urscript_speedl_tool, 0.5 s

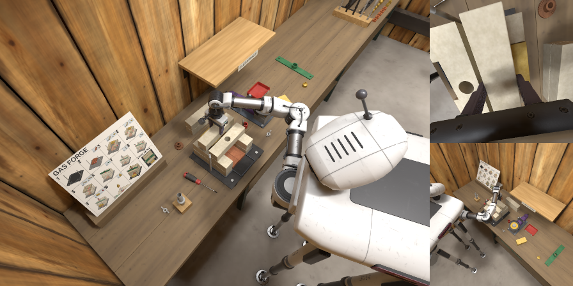R -8 1063 753, 0 100 0, -76 0 64, 56. Base. Camera 1252, -1 85 53, 100 1 0

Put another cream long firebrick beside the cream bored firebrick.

speedl(in_tool([0.000, 0.002, 0.044, 0.02, 0.01, -0.01]), a=5)
rq_move(156)
set_base([0.000, 0.000, 0.000])
